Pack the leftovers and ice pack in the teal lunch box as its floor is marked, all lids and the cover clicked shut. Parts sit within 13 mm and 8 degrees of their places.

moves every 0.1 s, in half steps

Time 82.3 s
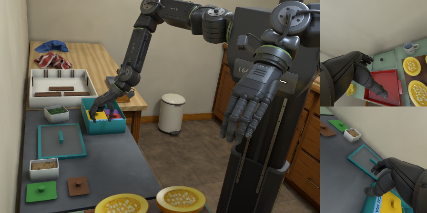C523 R460638511499600498406499465045t513510604i520568606m505568605r491534556l482532550e500534561 L544559368500600500561500579080t513510603i518411604m503410605r489410602l476412586e633504371

R498496405500450500500
R497496403498448501500
R497498403498448501500
R497498403501450502500
R497498403501450502500
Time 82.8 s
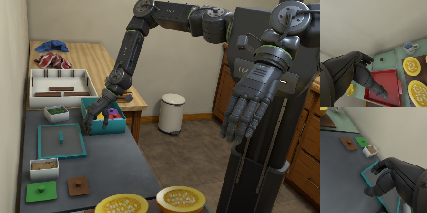C523 R459638492500600498424499435045t513510604i520568606m505568605r491534556l482532550e494537554 L544559368500600500561500579080t513510603i518411604m503410605r489410602l476412586e633504371

R497496403501450502500
R499496402500450500500
R500498404500450500500
R499498402500450500500e462518432
R498498405500450500500
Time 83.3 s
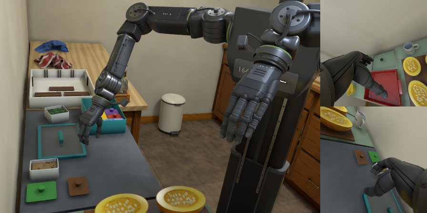C523 R458638473501600499451500413045t513510604i520568606m505568605r491534556l482532550e487542544 L544559368500600500561500579080t513510603i518411604m503410605r489410602l476412586e633504371

R496494411499452503500e460496415
R494494419500456504500e465498416
R493494421500458504500e475510429
R495498416501456502500e482528430
R500506409500452500500
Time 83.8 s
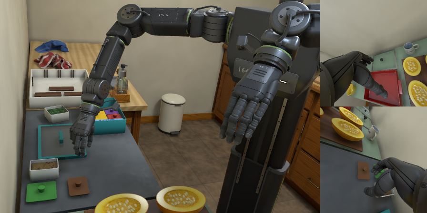C523 R456638456499600500480500402045t513510604i520568606m505568605r491534556l482532550e481543529 L544559368500600500561500579080t513510603i518411604m503410605r489410602l476412586e633504371

R502516403499450498500
R504534411497454499500
R504552432497464499500
R504554457498476501500
R505540479
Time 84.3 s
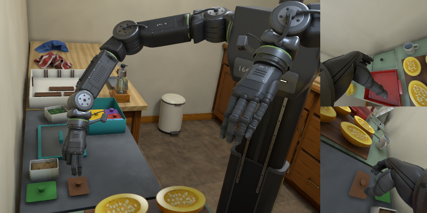C523 R455645440501600500509500400045t513510604i520568606m505568605r491534556l482532550e481556514 L544559368500600500561500579080t513510603i518411604m503410605r489410602l476412586e633503371

hold
hold
hold
R503498501
hold
hold
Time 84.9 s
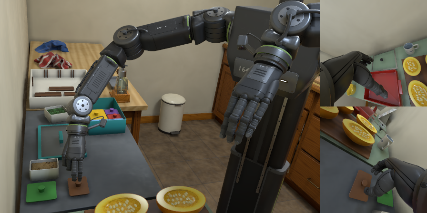C523 R455648439500600500511500401045t513510604i520568606m505568605r491534556l482532550e481559512 L544559368500600500561500579080t513510603i518411604m503410605r489410602l476412586e633503371

R501518502t500505500i500495500m500495500
R501536502
R503548501t500505500i500495500m500495500
R503546501t500504500i500494500m500495500
R503536501t500503500i500494500m500495500
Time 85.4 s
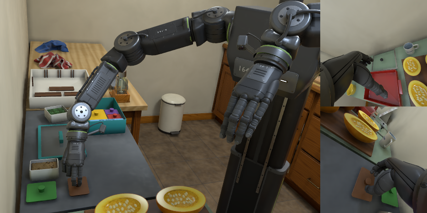C523 R455654439500600500511500401034t513516604i520562606m505562605r491534556l482532550e483564510 L544559368500600500561500579080t513510603i518411604m503410605r489410602l476412586e633503371

R503526501t500503500i500494500m500495500
Rt500503500i500494500m500495500
Rt500504500i500494500m500495500
Ri500494500m500495500
R503498501t500504500i500493499m500495500
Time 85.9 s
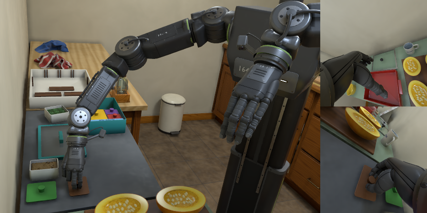C523 R455658439500600500510500401020t513520604i520552606m505554605r491534556l482532550e484567508 L544559368500600500561500579080t513510603i518411604m503410605r489410602l476412586e633503371

Rt500504500i500493499m500495500
Rt499504500i500494500m500495500
Rt500499500i499500500m500495500
Rt500499500i499501500m500495500
Rt500504499i499497499m500499499
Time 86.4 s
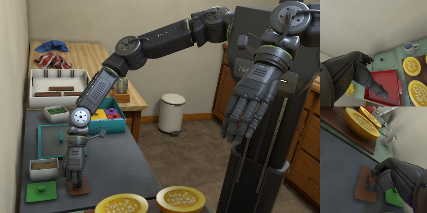C523 R455658439500600500510500401015t513521605i520548606m505548606r491534556l482532550e484567508 L545559368500600500561500579080t513510603i518411604m503410605r489410602l476412586e633503371

Rt501510498i500494499m500499499r500500499
Rt501513497i500493498m500498498r500500497l500500498
Ri499494498e505514504
Rt500510498l501500498e510526510
Rt501510498r500500498l501501498e518536515
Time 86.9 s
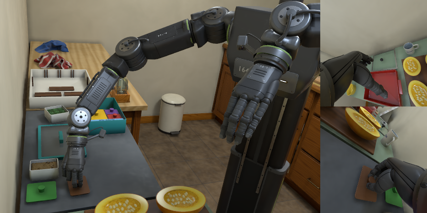C523 R455658439500600500511500401012t512523604i520547606m505548605r491534553l482533548e485568509 L544559368500600500561500579080t513510603i518411604m503410605r489410602l476412586e633503371

Rr500500498e521540513
R503498501e525542512
Ri499494498r500500498l500500498e528544510
Re531546506
Re534548504
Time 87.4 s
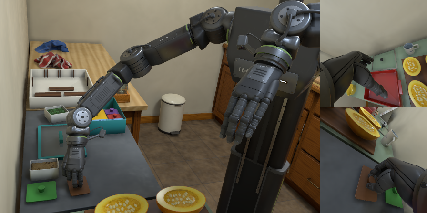C523 R455657439500600500511500401012t512523604i521547606m505548605r492534550l482533545e490576512 L544559368500600500561500579080t513510603i518411604m503410605r489410602l476412586e633503371

Rt502509498r500501498l500501498e537550500
R502484504500502500500e531542506
R500454504500504500500e514516522
R494424506501512502500
R484410509501524502500t502510498i498493498r500501499l500501500
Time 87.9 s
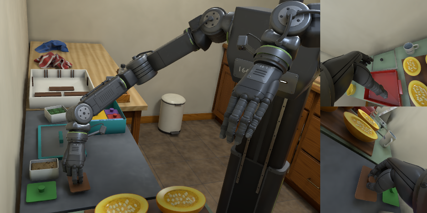C523 R455652439500600500509500400012t512523604i521547606m505548605r492535548l482534543e494582516 L544559368500600500561500579080t513510603i518411604m503410605r489410602l476412586e633504371

R478416510500534500500m500496498
R475438512498542501500t502512497i498492497
R472462511498546501500t503513497m499495498r500501499l500500499
R470482512498548501500t503513496
R470492512499550498500i498492497
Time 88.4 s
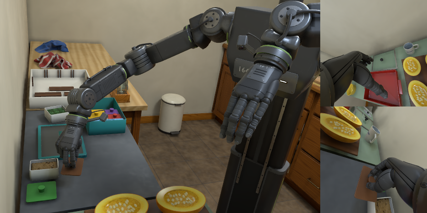C523 R449641441500600500481500402011t513523605i521547606m505547605r492536547l482535543e492576524 L544559368500600500561500579080t513510603i518411604m503410605r489410602l476412586e633504371

R470496512500550500500t502513496
R471498514500550500500
R471498514500548500500
R469498515500548500500
R469498515500548500500
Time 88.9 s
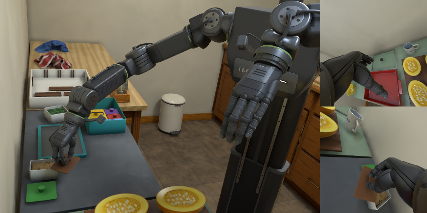C523 R443641444501600500450500414011t514524604i521547606m505547605r492536547l482535542e492577525 L544559368500600500561500579080t513510603i518411604m503410605r489410602l476412586e633504371

R468498513499550503500
R471500514501550502500
R470498512501550502500
R471498514500548500500t501512497i498491497m500497499
R471498514500548500500
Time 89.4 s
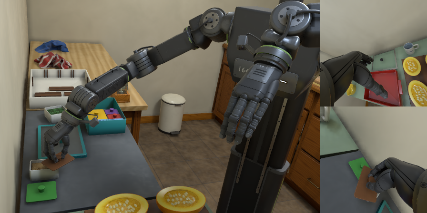C523 R436641447500600500424500436011t514524604i521547606m505547605r492536547l482535542e494580523 L544559368500600500561500579080t513510603i518411604m503410605r489410602l476412586e633504371

R471498514500548500500
R470498512501550502500
R470498512501550502500
R470498512499548503500
R470498512501548502500
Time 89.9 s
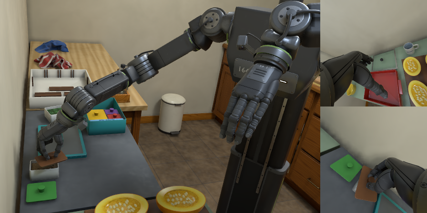C523 R430641449500600500406500465011t513523604i521546606m505548605r492536547l482535542e496583518 L544559368500600500561500579080t513510603i518411604m503410605r489410602l476412586e633504371

R475498512501544502500
R476498511501540502500
R484498509501530502500
R491498505500518500500i497491496
R497498504
